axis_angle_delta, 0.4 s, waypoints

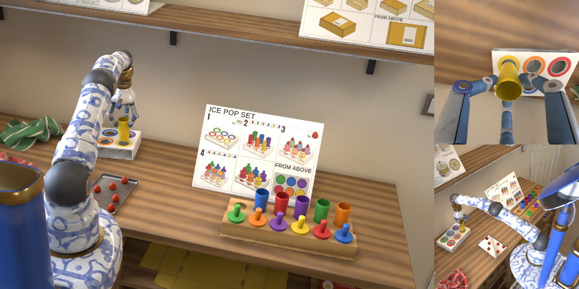R 697 126 145, 6 0 -100, 31 95 2, 39, tips 0 -25 146, 27 16 146, -21 13 146. Base. Camera -799 -525 957, 86 17 -48, 23 -97 8

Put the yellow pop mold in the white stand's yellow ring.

position: 0.0 0.0 -5.4; rotation: -0.99 -0.15 0.02 0.4; gripper: 2.4; thumb: 0.0 1.2 -0.4; index: -1.4 -0.8 -0.5; middle: 1.2 -0.7 -0.5
base: 0.0 0.0 0.0
